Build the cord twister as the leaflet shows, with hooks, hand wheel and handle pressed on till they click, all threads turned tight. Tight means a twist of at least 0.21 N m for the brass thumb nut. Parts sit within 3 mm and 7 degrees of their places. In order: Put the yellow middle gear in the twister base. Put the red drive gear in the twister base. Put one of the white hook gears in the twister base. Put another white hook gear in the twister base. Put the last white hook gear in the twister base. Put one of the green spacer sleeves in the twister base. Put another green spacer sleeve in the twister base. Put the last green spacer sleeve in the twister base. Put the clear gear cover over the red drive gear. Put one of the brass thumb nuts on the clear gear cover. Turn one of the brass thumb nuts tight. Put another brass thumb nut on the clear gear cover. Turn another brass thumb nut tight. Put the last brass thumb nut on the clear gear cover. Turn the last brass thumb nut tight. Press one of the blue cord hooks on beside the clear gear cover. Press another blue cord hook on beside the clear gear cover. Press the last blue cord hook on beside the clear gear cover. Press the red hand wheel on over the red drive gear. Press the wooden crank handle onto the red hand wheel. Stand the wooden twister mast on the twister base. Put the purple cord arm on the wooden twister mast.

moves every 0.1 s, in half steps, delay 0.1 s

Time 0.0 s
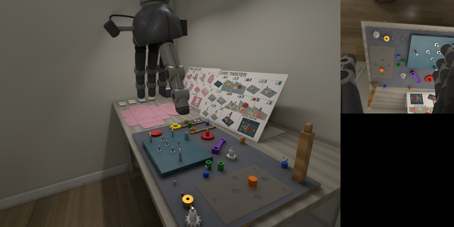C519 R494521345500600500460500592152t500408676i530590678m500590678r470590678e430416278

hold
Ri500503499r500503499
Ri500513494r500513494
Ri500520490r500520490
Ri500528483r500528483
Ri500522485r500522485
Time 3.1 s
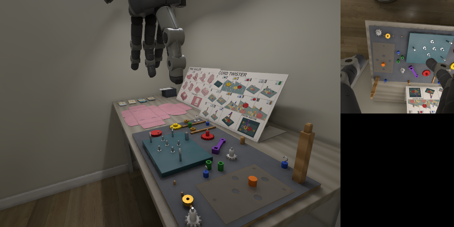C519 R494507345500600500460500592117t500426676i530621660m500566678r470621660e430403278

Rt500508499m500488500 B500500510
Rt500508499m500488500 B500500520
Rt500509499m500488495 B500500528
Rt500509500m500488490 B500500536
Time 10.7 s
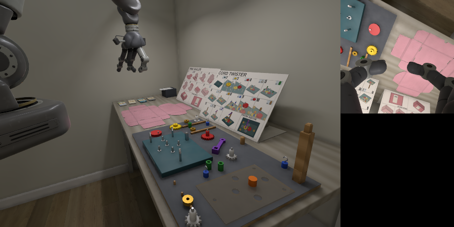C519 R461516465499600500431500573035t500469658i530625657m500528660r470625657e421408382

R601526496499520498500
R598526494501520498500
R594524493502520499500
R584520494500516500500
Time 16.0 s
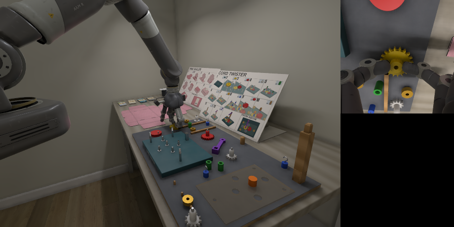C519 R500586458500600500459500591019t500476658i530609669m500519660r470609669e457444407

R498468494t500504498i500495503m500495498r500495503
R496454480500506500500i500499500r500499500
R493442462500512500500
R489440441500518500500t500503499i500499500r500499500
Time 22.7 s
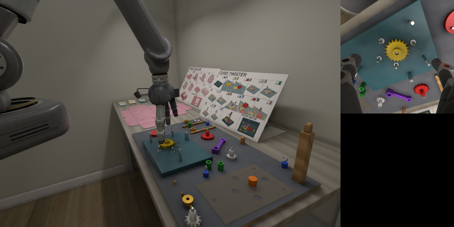C519 R490566404500600499513501599137t500418677i530625657m500579679r470624657e442414379

R504492501500502500500t500507499m500488500
R507494502t500507499m500488500
R510494505500502500500t500507500m500488500
R512494505500504500500t500508500m500488500
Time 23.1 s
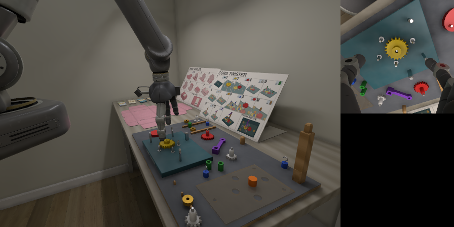C519 R491564404500600499514501599116t500426676i530625657m500565678r470624657e441414379

R514496506500504500500t500508500m500488500
R516500506500504500500t500509500m500488500
R519502507500504500500t500509500m500488500
R519502509500506500500t500510500m500488500
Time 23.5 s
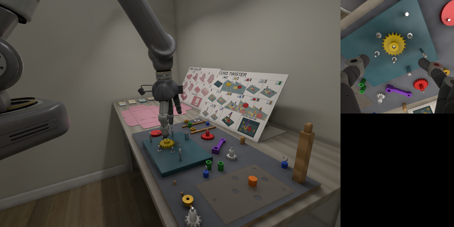C519 R494564406500600499517501599093t500434676i530625657m500551678r470624657e442414379

R521502508500506500500t500510500m500488500
R524504510500506500500t500510500m500488500
R528504511502506499500t500510500m500488500
R528504511502508499500t500511500m500488500
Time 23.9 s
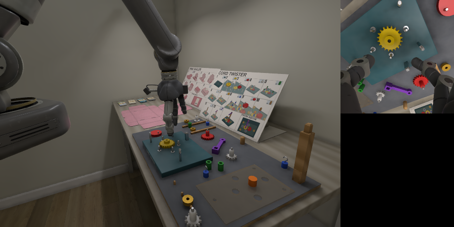C519 R498564408500600499521501598068t500445676i530625657m500537678r470624657e445417381

R529504512500508500500t500512500m500495500
R529504512500508500500t500512500m500495500
R531504512500508500500t500512500m500497500
R531504512500508500500t500512500m500497500
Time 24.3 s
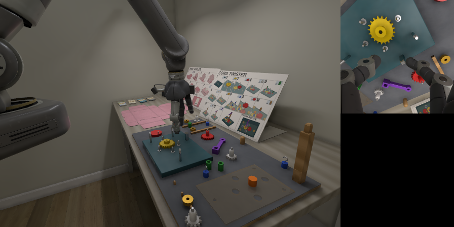C519 R505565411500600499527501596046t500458676i530625657m500527678r470624657e448420383

R531504512502508499500t500513500
R529504514502508499500t500502499m500495499
R529504512499508498500t500507498i500497502m500487496r500496504
R531504512499508498500t500502499i500500499m500498499r500500499
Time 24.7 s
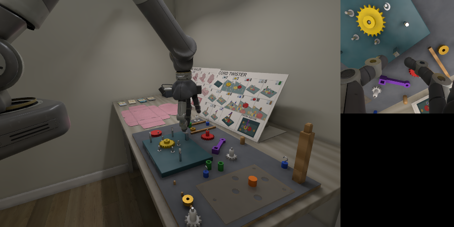C519 R511566413499600500533500594030t500470676i530625657m500523678r470624657e452423385

R531504514500508500500t500510498i500499501m500491497r500497502
R531504512500508500500t500501501i500502498m500507502r500502498
R531504512502506499500t500502500i500500501m500499500r500501499
R529504512502506499500t500499501i500500499m500508502r500502498
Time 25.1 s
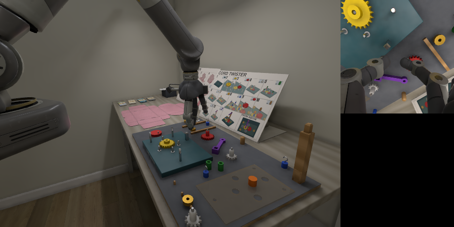C519 R518567416500600499539501592017t500475675i530625657m500516676r470622659e455427388

R531504512500508500500i500503497
R530506510500508500500i500502498
R529504512502508499500m500502501
R526504509502508499500r500501500
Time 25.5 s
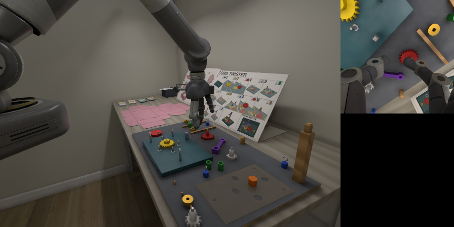C519 R525568419499600500544500590025t500474675i530625657m500523677r470624657e459432390

R524502510499506498500
R522504510499506498500
R519504509
R518504505500504500500
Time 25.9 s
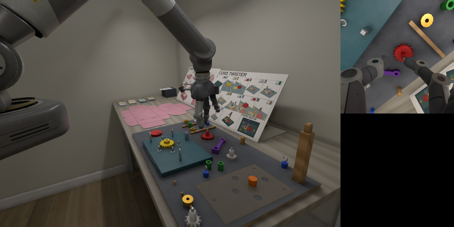C519 R530569422500600500549500587026t500474676i530625657m500524678r470626656e461435392

R516504506500504500500
R512506507502504499500
R509508504
R507508502500502500500
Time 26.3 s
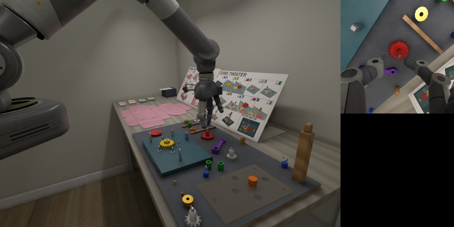C519 R534570423500600500552500586026t500474676i530625657m500523678r470625657e464438393

R505508503
R502506501
R502504499
R500502500
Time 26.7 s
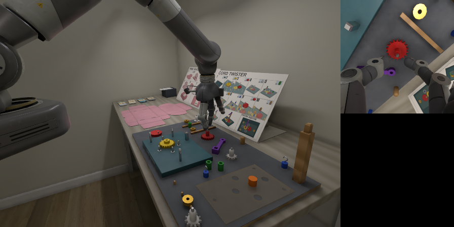C519 R535572424500600500552500585026t500474676i530625657m500523678r470625657e465440393

hold
hold
hold
R500500500500504500500
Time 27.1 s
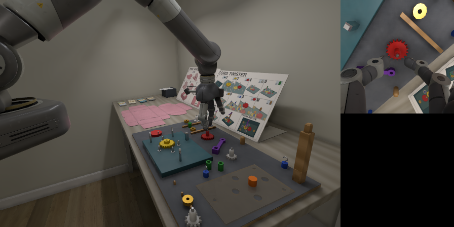C519 R535572424500600500552500585026t500474676i530625657m500523678r470625657e465440393

R500502500500508500500
R499504502500512500500
R499504502500514500500
R499508502500514500500
